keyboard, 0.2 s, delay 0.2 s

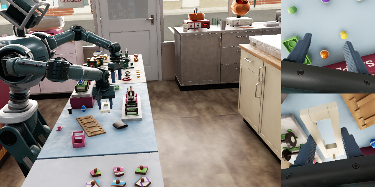R -213 581 1528, -2 93 37, -100 0 -4, 46. L -184 563 1963, 0 100 0, -51 0 -86, 61. Base. Camera 1508, -2 32 95, 100 5 0

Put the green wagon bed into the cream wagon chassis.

R> d40 r1 w26 x3 L> a18 f11 w40 q11
